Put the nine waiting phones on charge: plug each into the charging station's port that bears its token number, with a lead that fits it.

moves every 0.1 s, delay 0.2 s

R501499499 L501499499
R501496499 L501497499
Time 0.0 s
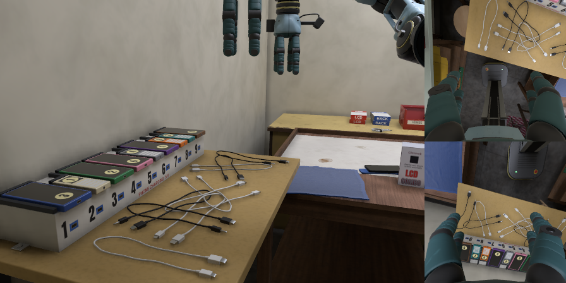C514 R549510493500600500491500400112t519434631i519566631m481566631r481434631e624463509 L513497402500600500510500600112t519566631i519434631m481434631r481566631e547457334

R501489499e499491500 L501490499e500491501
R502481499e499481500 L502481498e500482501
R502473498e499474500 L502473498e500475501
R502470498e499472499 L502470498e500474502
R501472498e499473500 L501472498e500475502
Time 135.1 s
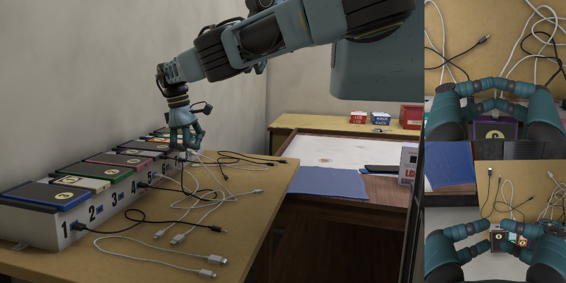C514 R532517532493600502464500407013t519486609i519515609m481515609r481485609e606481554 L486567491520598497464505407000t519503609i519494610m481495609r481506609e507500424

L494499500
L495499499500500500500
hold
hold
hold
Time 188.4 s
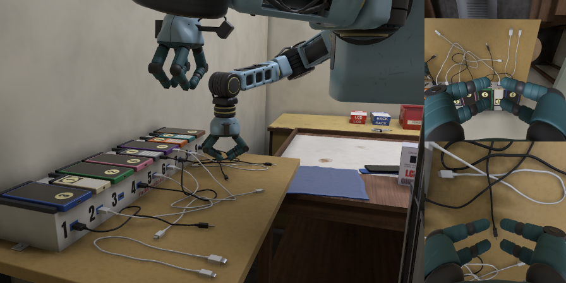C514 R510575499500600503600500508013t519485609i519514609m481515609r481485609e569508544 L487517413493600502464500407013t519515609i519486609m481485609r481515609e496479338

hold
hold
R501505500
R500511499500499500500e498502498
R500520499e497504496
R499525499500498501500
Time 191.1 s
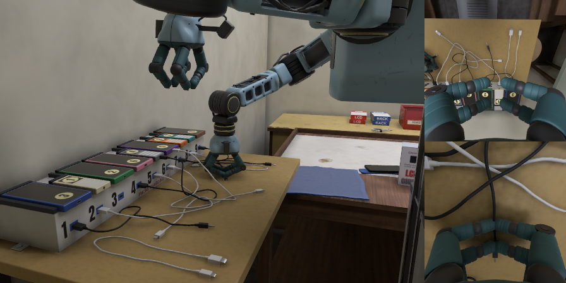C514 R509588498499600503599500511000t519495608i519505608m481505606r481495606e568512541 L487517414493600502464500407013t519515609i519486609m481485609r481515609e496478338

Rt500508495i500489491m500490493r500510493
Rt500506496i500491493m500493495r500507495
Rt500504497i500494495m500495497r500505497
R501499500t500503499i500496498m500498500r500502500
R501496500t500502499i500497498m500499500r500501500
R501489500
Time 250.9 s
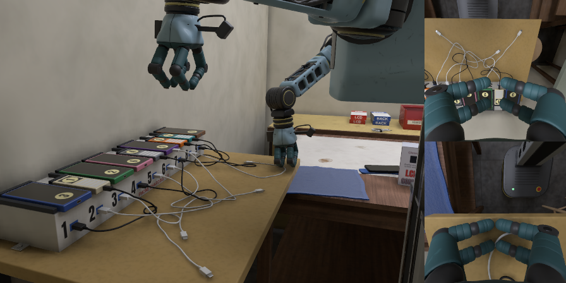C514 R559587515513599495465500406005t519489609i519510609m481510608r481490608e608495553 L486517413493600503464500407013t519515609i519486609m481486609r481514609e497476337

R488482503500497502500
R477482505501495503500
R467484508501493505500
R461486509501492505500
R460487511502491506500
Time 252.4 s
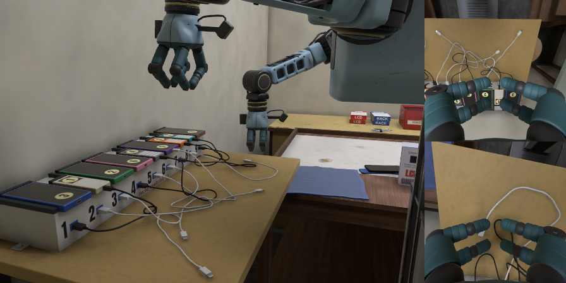C514 R536576522503600500481500402013t519486609i519515609m481515609r481486609e599496554 L486517413493600503464500407013t519515609i519486609m481486609r481514609e497476337

R502504508500513500500
R502506513500521500500
R503506515500524500500
R502504511500519500500
R501502506
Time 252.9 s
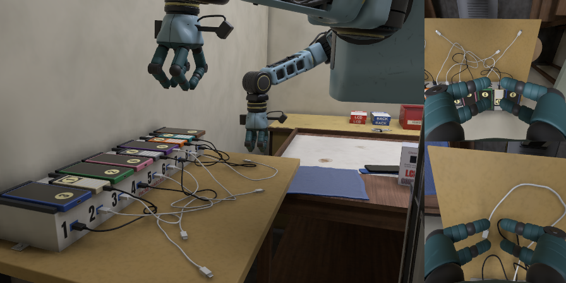C514 R536577524503600499469500405013t519486609i519515609m481515609r481486609e600495553 L486517413493600503464500407013t519515609i519486609m481486609r481514609e497476337

R501501502500504500500
R501500500
hold
hold
R501507499500503500500
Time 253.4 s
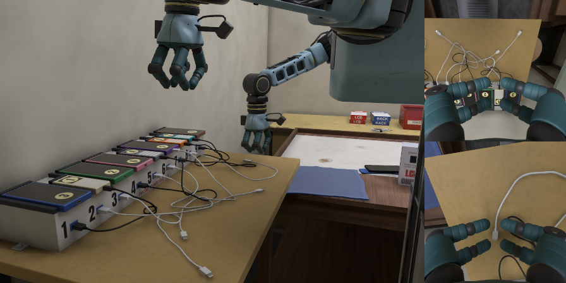C514 R536578527503600498453500412013t519486609i519515609m481515609r481486609e601495553 L486517413493600503464500407013t519515609i519486609m481486609r481514609e497476337

R501514499500506500500
R501522498500507500500
R500524498500507500500
R500520499
R501514499
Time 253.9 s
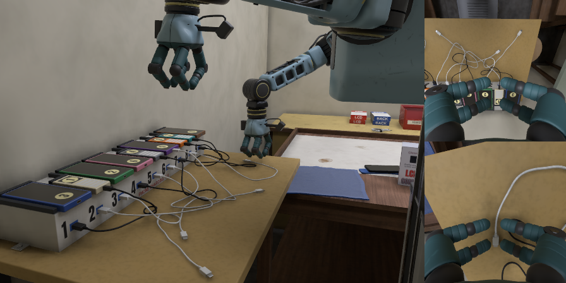C514 R536585527503600498447500415013t519486609i519515609m481515609r481486609e600498553 L486517413493600503464500407013t519515609i519486609m481486609r481514609e497476337

hold
hold
hold
Rt500505500i500495500m500496501r500504501
R501502499500500500500
Rt500505500i500495500m500496501r500504501
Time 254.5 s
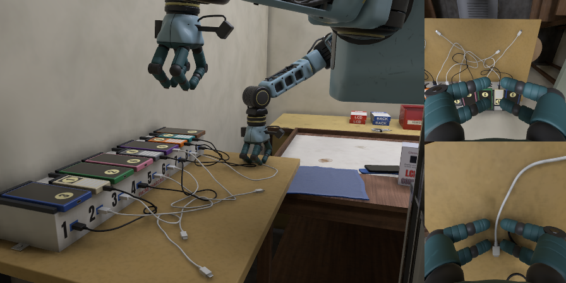C514 R536588527503600498445500416013t519486609i519515609m481515609r481486609e599499553 L486517413493600503464500407013t519515609i519486609m481486609r481514609e497476337

Rt500505500i500495500m500496501r500504501
Rt500505500i500495500m500496501r500504501
R501501500t500505500i500495500m500496501r500504501
Rt500505500i500495500m500496501r500504501
Rt500505500i500495500m500501501r500499501
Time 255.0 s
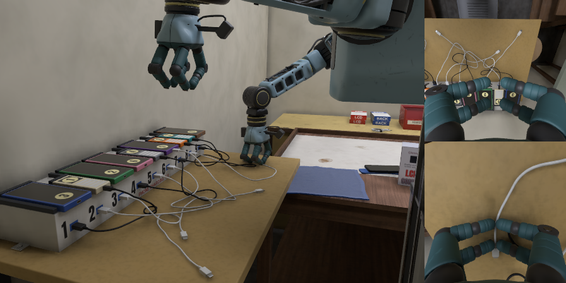C514 R536588527502600499445500417000t519493609i519508609m481509608r481492608e599499553 L486517413493600503464500407013t519515609i519486609m481486609r481514609e497476337

R501502500t500505499i500494499
R501503500
Ri500493498
Rt500502498i500497498m500499499r500501499
Rt500504496i500494495m500495497r500505497
R501501500
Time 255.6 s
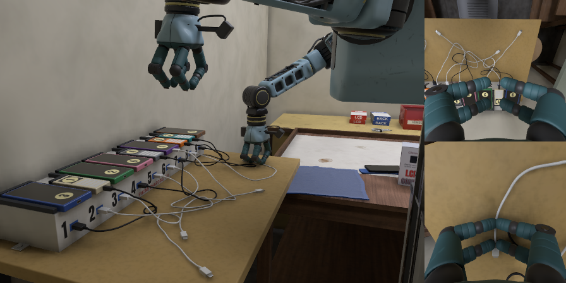C514 R536588527503600498445500416000t519496611i519507611m481509609r481492609e599499553 L486517413493600503464500407013t519515609i519486609m481486609r481514609e497476337

R501497500
R501489500
R501482500
R501480499t500505497
R501482499i500493495m500496497r500503497
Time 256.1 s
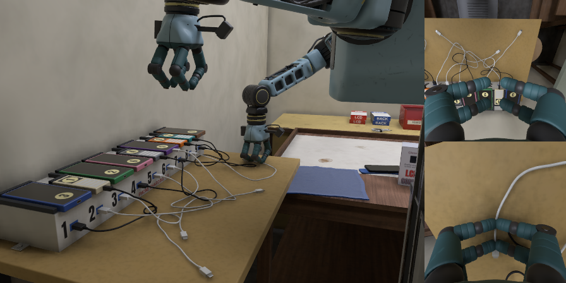C514 R536586527503600498445500416000t519496610i519507610m481506608r481494608e599499553 L486517414493600503464500407013t519515609i519486609m481486609r481514609e497476337

R501489499t500506496i500492495r500504497
Ri500491494r500505496
Rm500495496
Rt500506495i500490493m500494496r500506496
R501499499t500507494m500494495r500506495
R501498499i500489492m500493495r500507495
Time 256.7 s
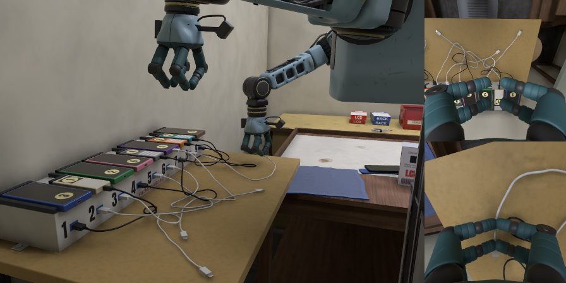C514 R536581527503600498445500416000t519496610i519507610m481506608r481494608e601496553 L486517413493600503464500407013t519515609i519486609m481486609r481514609e497476337

R499492500t500508494i500489491m500492494r500508494
R496484501i500488491
R490472503500499500500
R483463505500498499500
R470462510499494497500t500509493i500487490m500491493r500509493
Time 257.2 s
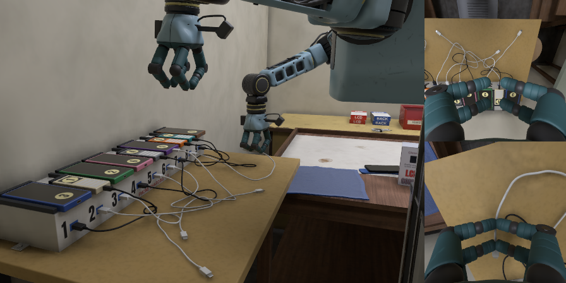C514 R535576527503600498445500416000t519496610i519507610m481506608r481495608e601495554 L486517413493600503464500407013t519515609i519486609m481486609r481514609e497476337

R457468514498490496500t500509492i500486488m500490491r500510491e464502499
R447481518498487495500m500489491
R444492519499486494500t500510492i500485488r500511491
R451502516499488495500t500510491i500485487m500488490r500511490
R462508512500492497500i500484487r500512490
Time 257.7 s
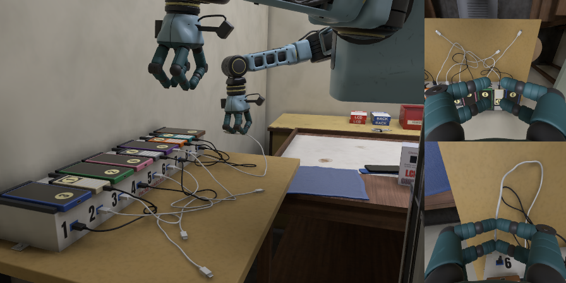C514 R520565533508600496456500410000t519496610i519507610m481506608r481495608e591496553 L486517413493600503464500407013t519515609i519486609m481486609r481514609e497476337

R476508508t500511491i500484486m500487489r500512489
R487507505t500511490i500483485r500513488
Rm500486488
R498502501t500512489i500482484m500486487r500514487
Ri500482483
